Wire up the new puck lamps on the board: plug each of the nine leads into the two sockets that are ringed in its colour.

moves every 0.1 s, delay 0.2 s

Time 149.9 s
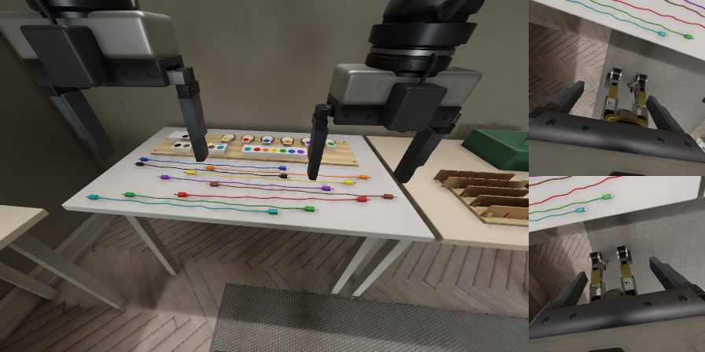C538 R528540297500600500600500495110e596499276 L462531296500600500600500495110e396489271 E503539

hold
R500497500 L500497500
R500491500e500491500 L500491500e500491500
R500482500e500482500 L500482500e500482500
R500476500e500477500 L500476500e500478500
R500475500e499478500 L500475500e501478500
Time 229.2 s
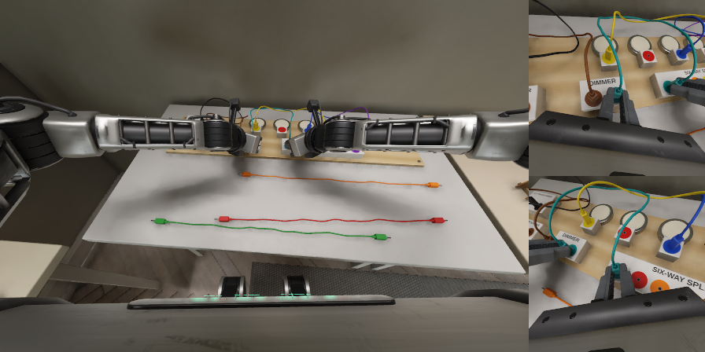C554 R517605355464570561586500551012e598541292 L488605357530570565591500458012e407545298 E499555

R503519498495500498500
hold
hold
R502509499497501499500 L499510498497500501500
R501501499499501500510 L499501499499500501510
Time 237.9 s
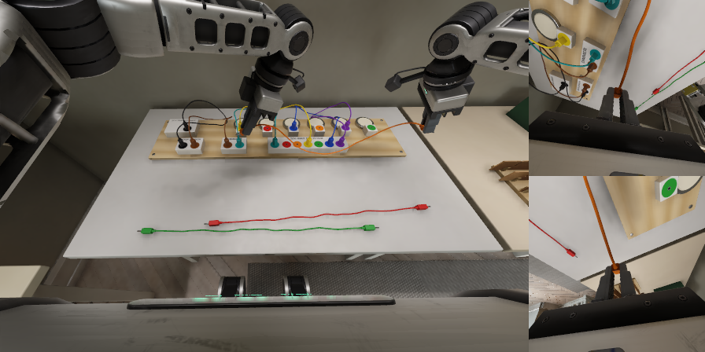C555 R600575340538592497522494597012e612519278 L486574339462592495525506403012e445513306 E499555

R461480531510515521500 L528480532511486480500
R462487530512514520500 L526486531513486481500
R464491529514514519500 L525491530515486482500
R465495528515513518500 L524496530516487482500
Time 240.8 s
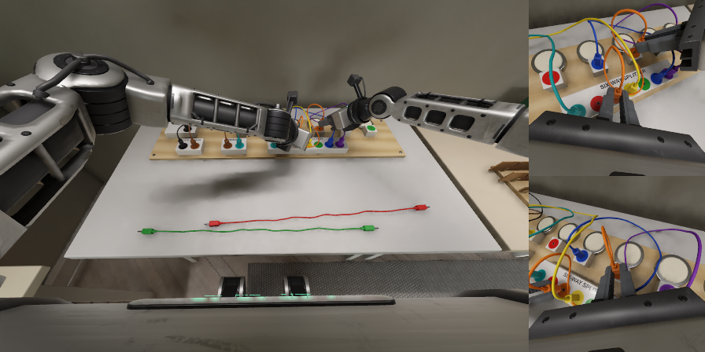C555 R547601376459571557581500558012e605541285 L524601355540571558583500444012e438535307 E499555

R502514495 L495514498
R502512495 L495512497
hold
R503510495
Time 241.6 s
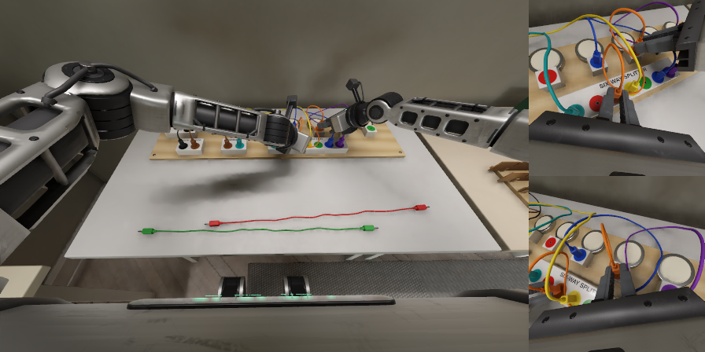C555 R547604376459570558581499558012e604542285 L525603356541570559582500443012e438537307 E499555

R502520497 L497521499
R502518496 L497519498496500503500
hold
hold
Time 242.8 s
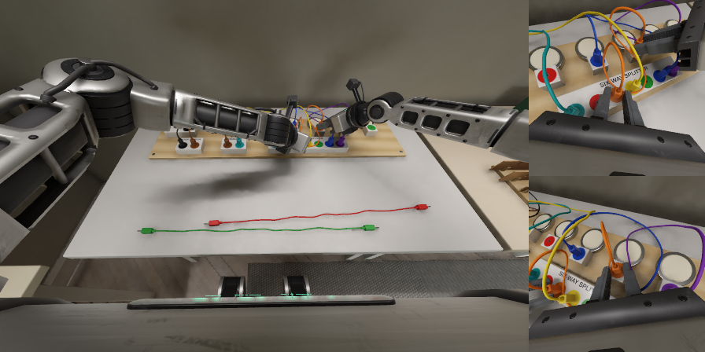C555 R547604376459570558581500558022e605542285 L524604355540571558582500443022e438536307 E499555

R505485493 L494485494
R508472488 L490472489
R509463479499499498500 L480463482499500502500e475470499
R510460472498497495500e511487490 L471460476497502504500e470461495
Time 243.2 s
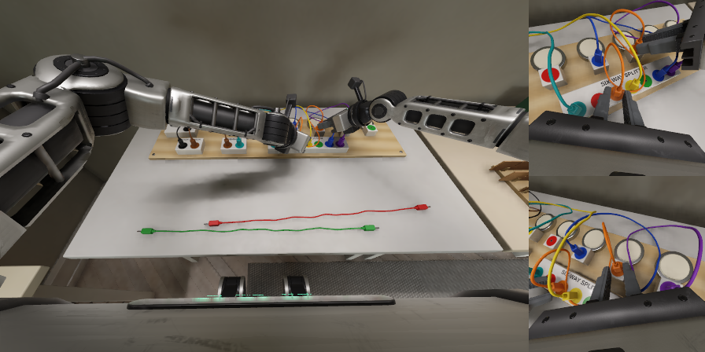C555 R548601374459571558581500558022e606541283 L523601354540571558582500443022e436535307 E499555

R509463468494494489500e515477483 L465463473494506511500
R508470465491491483500e508474492 L461471472491509517500
R506477465490489480500 L460477473489510520500
R504484465489488479510 L460483473487511522510
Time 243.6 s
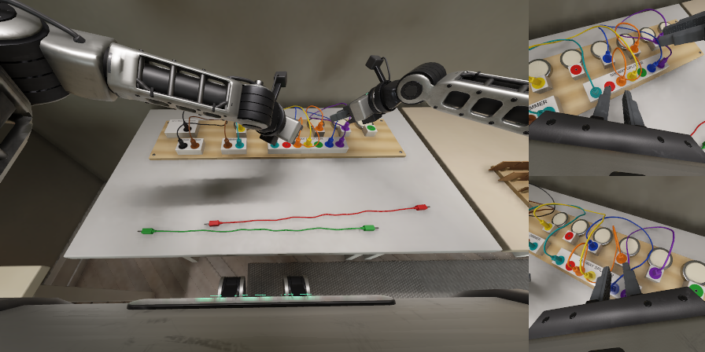C555 R552585363463576553579495562022e614533276 L512585344536576554580504440022e424519305 E499555

R504488465488488478500 L460488473487511522500
R504491464488488477500 L459491473487511522500
R504495464489488477500e491484510 L457495472487512522500
R505498463489488477500e490486511 L457498471488512522500
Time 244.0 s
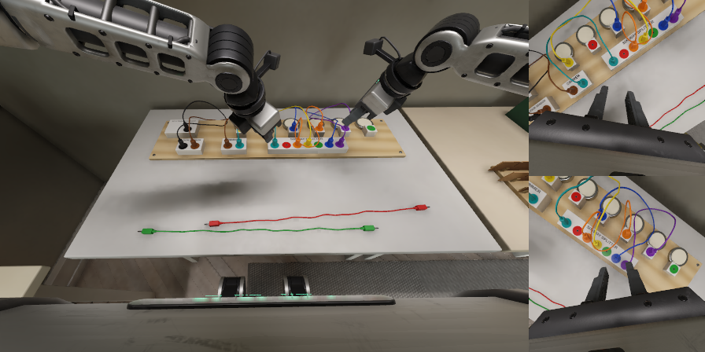C555 R555576346485593533561483577032e613523277 L492576331514593533564517425032e416503298 E499555

R505501462488488477500e489488512 L457501471488511522500
R505504462488488478500 L457504471488511523500
R506508462488489478500 L456508471487511523500
R506511462489489478500 L455510471488511522500
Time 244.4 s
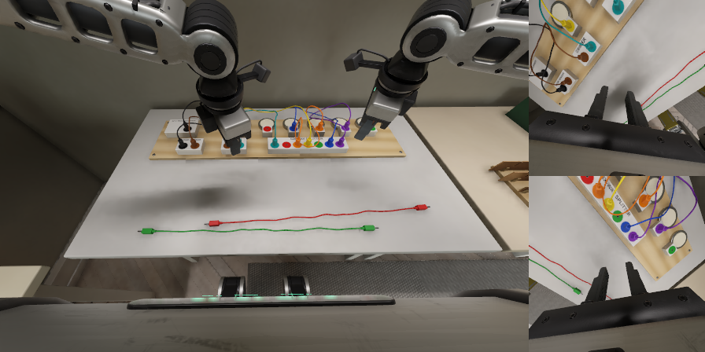C555 R557575330514598517539479589032e609518281 L473575319487598516543520412032e413499295 E499555

R506514463489488478500 L455514470488511522500e502499500
R507516463489488478500e478493519 L456516470488511522500
R507519463489489478500e472486522 L457519471488511522500
R508521462489490478500e466491525 L456522471488511521500
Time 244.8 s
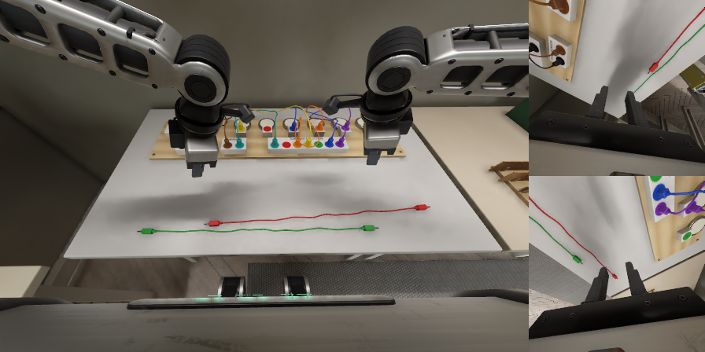C555 R560579315540591507519484597032e604517286 L456579307460592505524515404032e413498295 E499555

R509525461491491481500e469506523 L454525470490509518500
R509528462493493487500 L455528470493507514500
R508532466496496493500 L459531473496504508500e483529502
R506534471498499497500 L465534477498501503500e470541497
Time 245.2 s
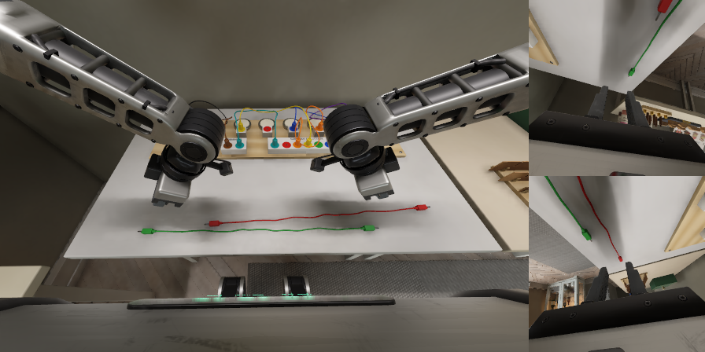C555 R563589298566575503500496600032e591515296 L437589294435576499506503400032e415503298 E499555

R504532481 L476532485e474539496
R502526491 L488526493e488529498
R501516497 L497515498
hold
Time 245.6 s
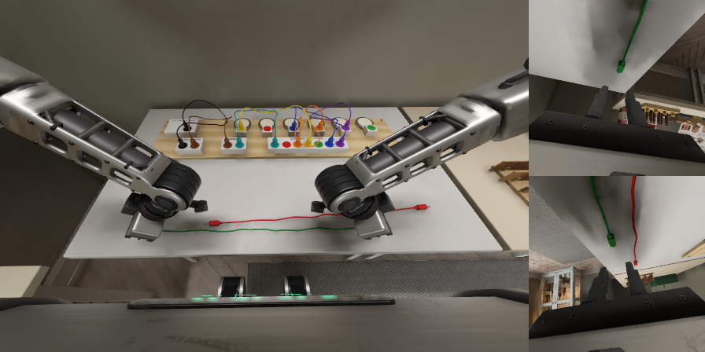C555 R566603286571570503497500600032e587527300 L421603285429571498502500400032e406518298 E499555

L500500500
hold
R500501500500500500493 L500501500500500500493
R499506503500501500500 L501506502
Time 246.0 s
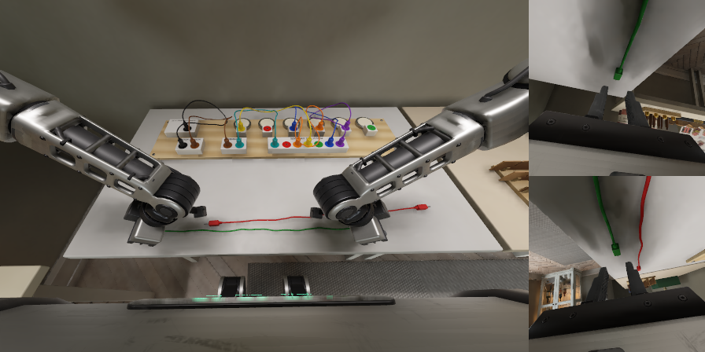C555 R566606285571570502497500600032e586529300 L420606284429571498502500400032e405521298 E499555

R498512505500502500500 L502512504e500514501
R498515504 L501515503500501500500e496520499
R499515501 L500515501
R500511500 L500511500
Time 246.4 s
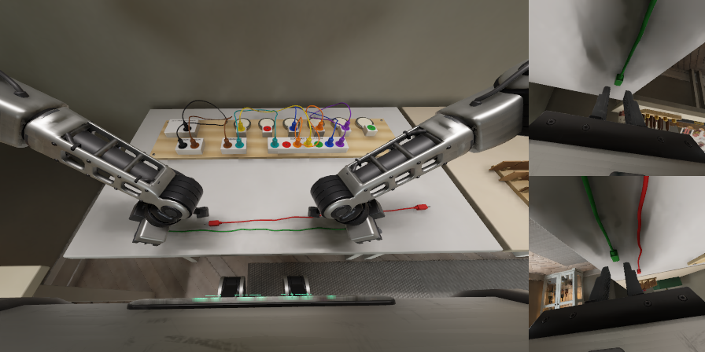C555 R566611287571570501499500600025e585532301 L421610285429571499502500400025e405526298 E499555

R500506500500500501492 L500506500500500500492
R500505500 L500505500
R500505500 L500505499
hold
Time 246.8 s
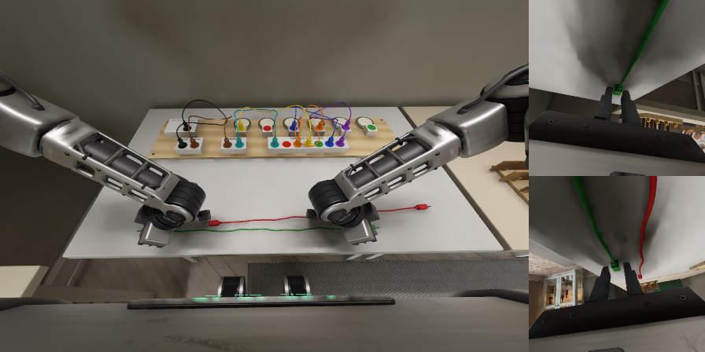C555 R566614287571571501499500600017e584534301 L421614285429570499501500400017e405529298 E499555

R500501500 L500501500
R500501500500500500483 L500500501500500500483
hold
hold
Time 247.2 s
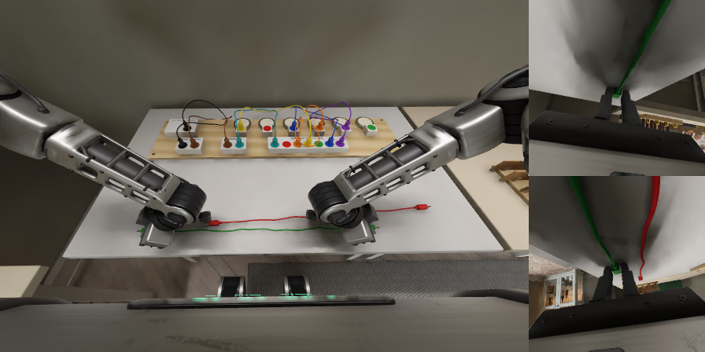C555 R566615287571571501499500600012e584535301 L421615285429570499501500400012e406530298 E499555

hold
R499485502 L504485501
R498468504 L509468503
R499456507501501502500 L518456507501498498500
R501451512502503503500e520462488 L526451513503497496500
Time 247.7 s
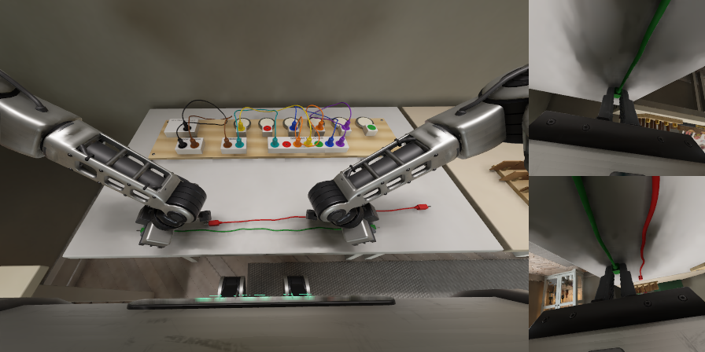C555 R565610287570571501499500600012e586530300 L422610285429571499501500400012e405525298 E499555

R504451517503505507500e527460479 L533452519505494493500
R507454521504506511500 L538455522507492490500
R509459524504508515500 L542459525507489487500
R511463527504509517500 L545463528507487485500
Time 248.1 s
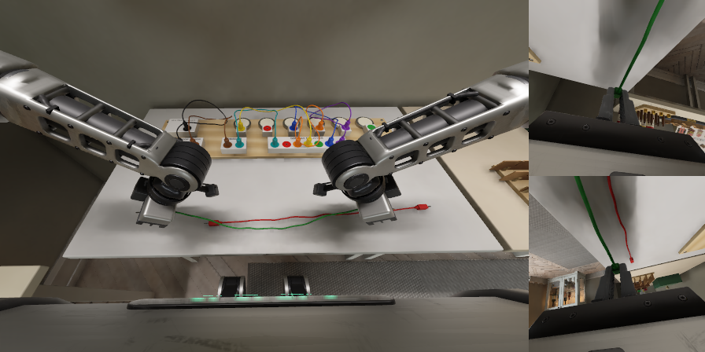C555 R566590293564577500504496600012e598514291 L434590292436576499508505400012e407512297 E499555

R513466530504510517500 L547467531507487485500
R513470532503511517500 L548470533507486485500e516486503
R513474535503512517500 L549474535508485484500e518489504
R514477537504512517500 L549478537508485484500e520493506
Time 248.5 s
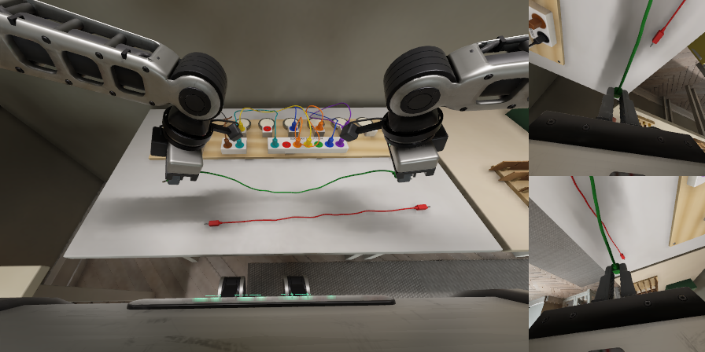C555 R570575304545589498517493598012e610511277 L452576303452587497526511404012e410507297 E499555

R514481538505512517500 L550481539509485484500e523496507
R514483540507513517500 L551484541511484485500e525497507
R514486541509513517500 L550488542514484485500e526499507
R514489541512513517500 L550490542516484485500e525500506
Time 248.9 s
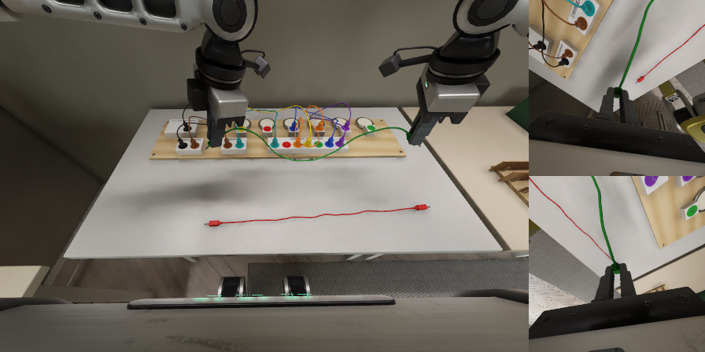C555 R576565320520598497536496593012e616511269 L473565319474597499550513414012e419503299 E499555

R513493539514513517500 L548493541518484485500e525500505
R512494538514512517500 L546495540519485485500e524501504
R512496537515511517500 L544497539520486485500e523502503
R512498537516511517500 L543499538520486485500e525503503
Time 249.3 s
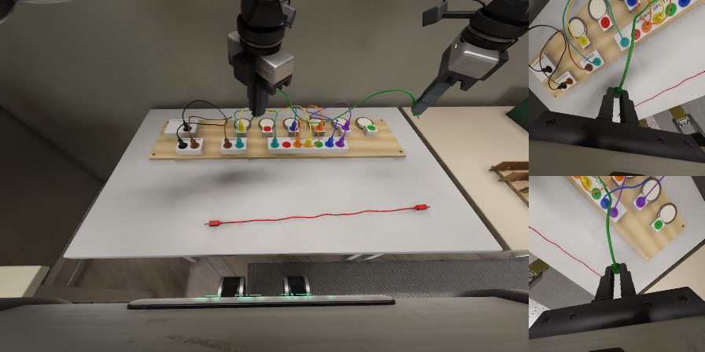C555 R583560339491599515558493581012e618514266 L498560339497598520575516436012e433503302 E499555

R512500536516510517500 L544500537520486485500e527507503
R512501536515510517500 L544502537520487485500e531509502
R512504537513510517500 L545506539518487485500e536514501
R512506538512509516500 L546508539516488485500e542519500
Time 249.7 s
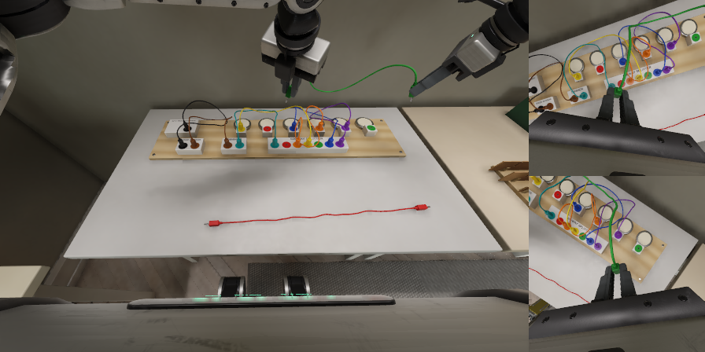C555 R588559356471587539572492569012e620519264 L517559355510587548590513458012e446505303 E499555

R510512536509507512500 L543513536512492489500e545525497
R508517531505504508500 L538518532508495493500e547530493
R505525524503502504500 L529527520505497496500e538531492
R502539513 L516541499e518524496
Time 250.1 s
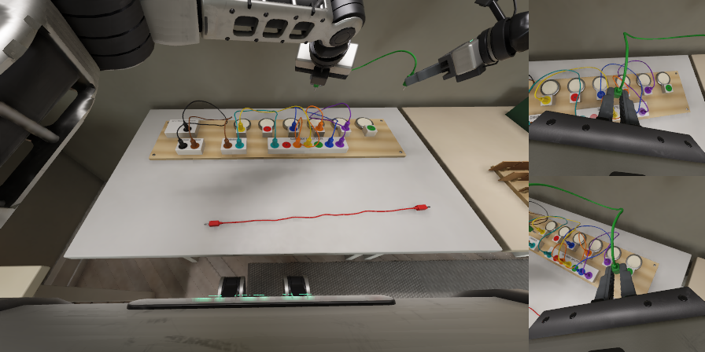C555 R593562370461574555580498560012e618522267 L534562369516574565596502473012e460512303 E499555

R500543504 L506544477
R500530501500500500500 L502532455
R499525500 L499526452
R499538499 L499538470e496520503
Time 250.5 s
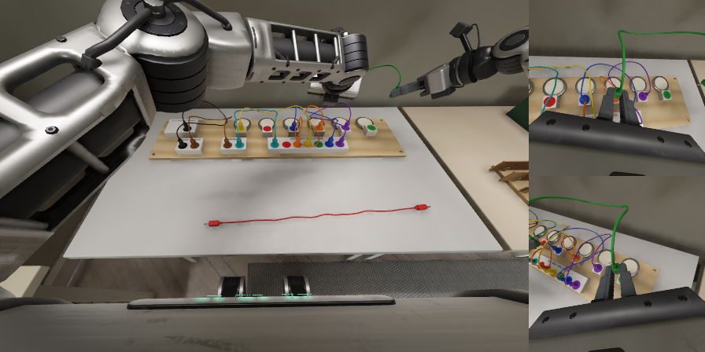C555 R595578376459571557581500558012e615529273 L543578367517571568597500476012e468521301 E499555

R500547500 L500548488
R500540501 L500541497500500500500e500533499
R500525499 L500525499e500527499
R500510499 L499511499
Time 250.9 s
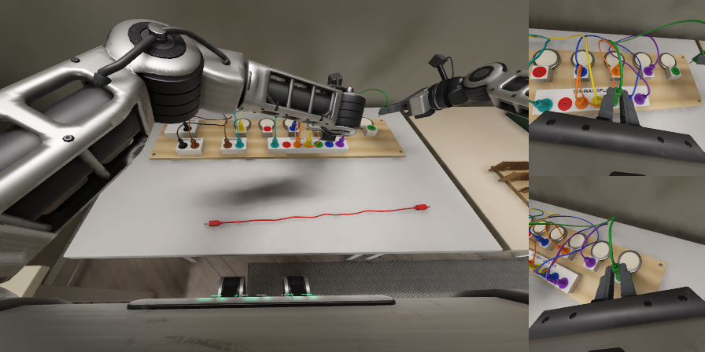C555 R595592376459571557581500558012e614535275 L543592356517571568597500476012e467528302 E499555

L500503500
R500499500
hold
L501501499
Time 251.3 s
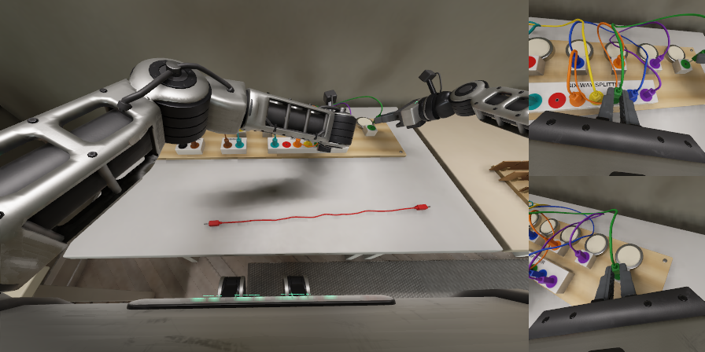C555 R595598376459571558581500558012e613538276 L543599355517571569597500475012e467535302 E499555

L502503499
L501504499
L500504500
L498503502
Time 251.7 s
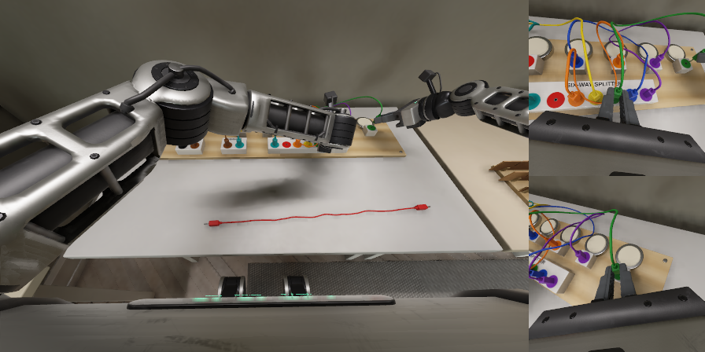C555 R595599376459571557581500558012e613538276 L543600355517571569597500475012e468536302 E499555

L495501504
L493500507
L493500508
L495500509
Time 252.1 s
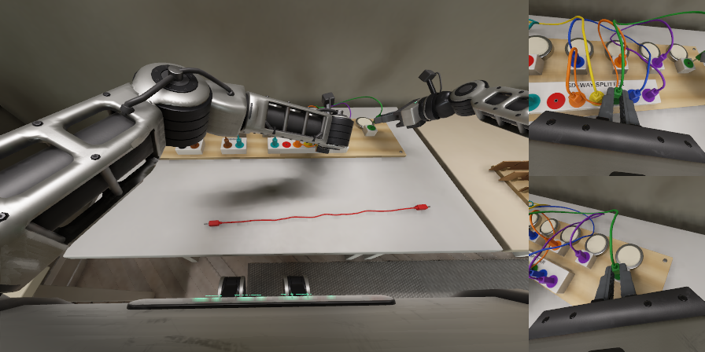C555 R595598376459571558581500558012e613538276 L542601356517571568597500475012e467536302 E499555

L496500510
L497500509
hold
L501499501
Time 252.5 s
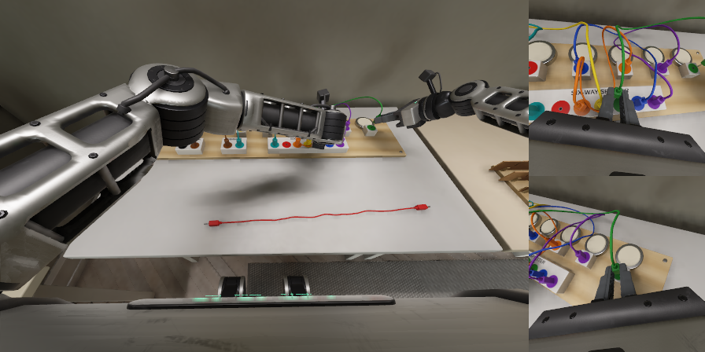C555 R595598376459571558581500558012e613538276 L540601360518571568597500475012e466537302 E499555

L505498495
L508497490
L507497487
L504497490e502495500
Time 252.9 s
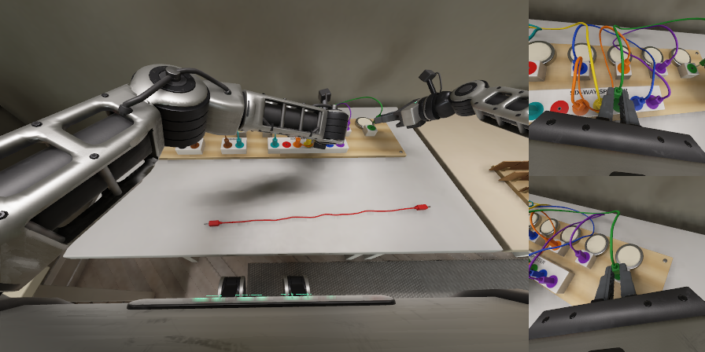C555 R595598376459571557581500558012e613538276 L542600358517571568597500475012e467537302 E499555

Le502496500
hold
hold
hold
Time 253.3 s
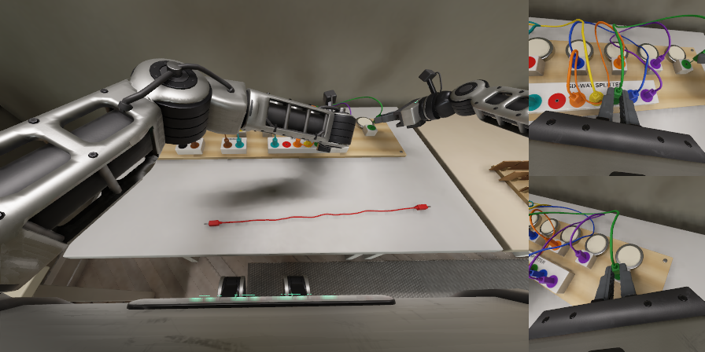C555 R595599376459571558581500558012e613538276 L543599356517571569597500475012e467535302 E499555

hold
R500503501 L500502499
R500506501499500500500 L500504499499500500500
R499507500 L500505500
R499507500 L500506500
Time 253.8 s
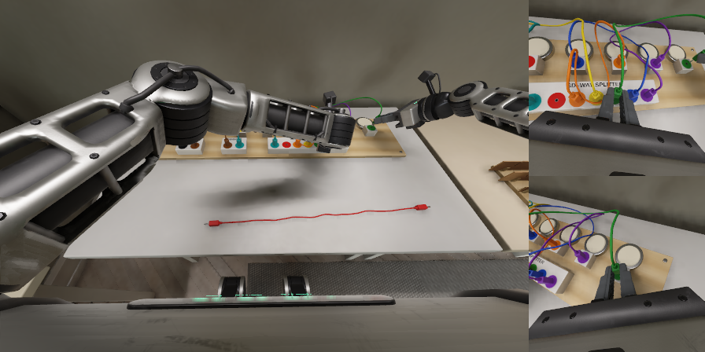C555 R595600377459571557581500558012e612538276 L543600355517571568597500475012e467536302 E499555

R500507500500500499500 L500507500499500500500
R501507499499500499500 L499508499
R501510497 L498510498498500501500
R501513496498500499500e499500501 L496514497
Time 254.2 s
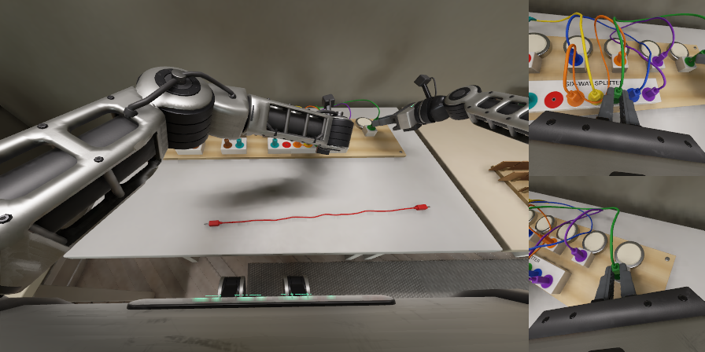C555 R595602377459571557581500558012e612540278 L543602356518571568597500475012e468538302 E499555

R501511495 L496511497
hold
hold
R501515496 L497515498496499502500
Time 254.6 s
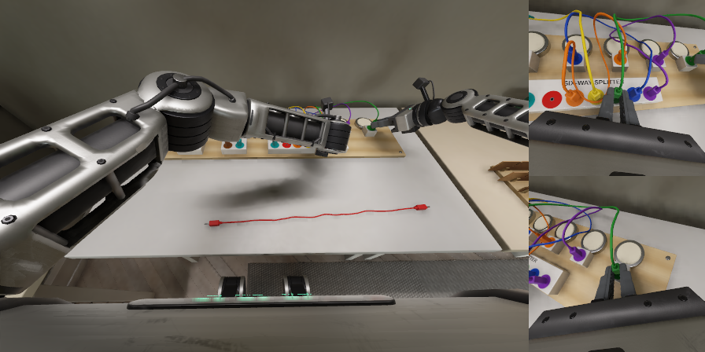C555 R595603377460571558582499558012e612540278 L543603356519570569597499475012e468539302 E499555

R501520497496499498500 L498520498
R501520497 L498519498e503514497
R500518497 L498519498495500502500e501515498
R500519497
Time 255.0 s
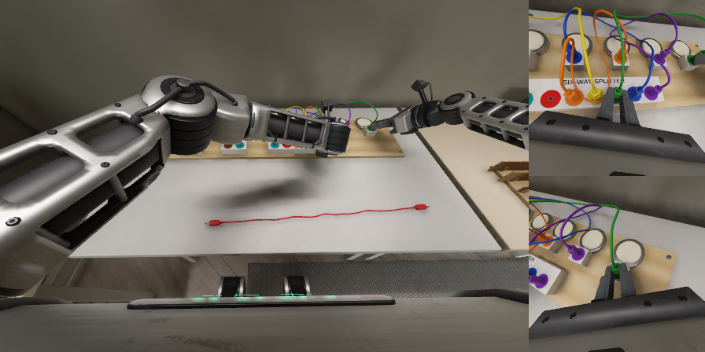C554 R595605378460570558582499558012e611541279 L543605357518570569597500475012e468541302 E499555

R500519497495499498500 L498520498
hold
hold
R501509499497499499500 L499510499497499501500
R501501499498499501510 L500502499499499501510
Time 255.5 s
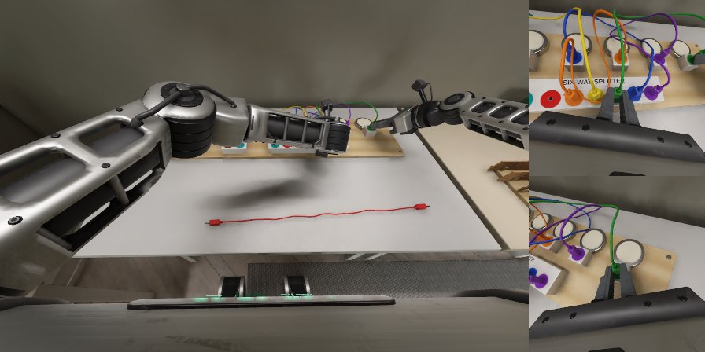C554 R595604378460570559582499558012e611541279 L543604357518570569597500475012e468541302 E499555

R501499500499500501500 L500500499
L500497500500500500500
R499498500
hold
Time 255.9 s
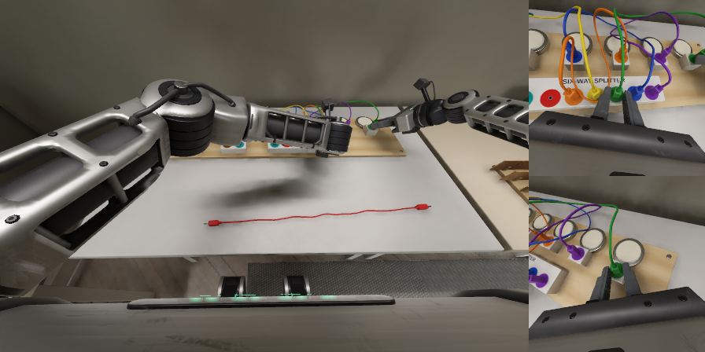C555 R595604377459570558581500558022e611540277 L543604355517571569597500475022e467541301 E499555

R501499499 L500499500
R502496497 L499496497
R504484493 L497485493
R506472488500499499500 L493472488499500501500
